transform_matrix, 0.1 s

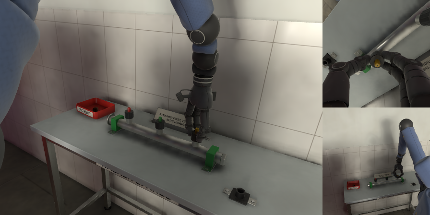R 462 -747 902, 0 0 -100, 100 -7 0, 24, tips 0 -24 176, 15 22 177, -15 23 178. Base. Camera -159 -408 1293, 87 -29 -40, -30 -95 4
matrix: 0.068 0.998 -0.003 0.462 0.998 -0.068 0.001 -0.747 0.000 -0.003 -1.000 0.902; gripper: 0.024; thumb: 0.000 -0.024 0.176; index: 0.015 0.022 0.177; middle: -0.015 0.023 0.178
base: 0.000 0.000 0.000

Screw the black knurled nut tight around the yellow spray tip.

matrix: 0.061 0.998 -0.004 0.463 0.998 -0.061 0.001 -0.747 0.001 -0.004 -1.000 0.902; gripper: 0.021
